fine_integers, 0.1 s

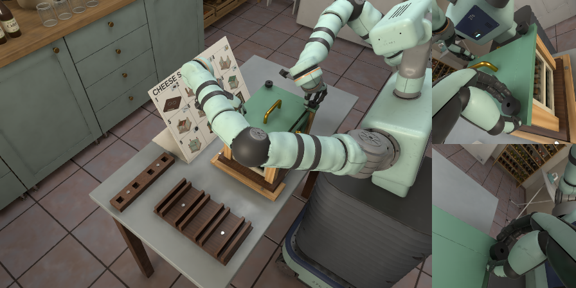R 315 38 209, 0 0 -100, -30 -95 0, 33, tips 12 17 104, 20 62 105, 6 63 105. L 486 267 211, 0 1 -100, 74 67 0, 33, tips 12 -17 104, 20 -62 105, 5 -62 105. Base. Camera 92 860 917, 40 -52 -76, -80 -60 0
31489,3768,20887,31033,-4839,68,3293,1229,1679,10408,2043,6182,10511,578,6284,10496,48594,26691,21056,-12743,-28649,-94,3314,1241,-1658,10415,1998,-6220,10544,488,-6243,10517,0,0,0

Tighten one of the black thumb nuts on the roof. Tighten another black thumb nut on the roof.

31243,3877,20965,31026,-4860,93,3318,1239,1653,10410,2041,6137,10518,584,6293,10492,48442,26860,20992,-12776,-28665,-87,3319,1257,-1721,10417,1996,-6252,10541,487,-6251,10513,9,-5,-1
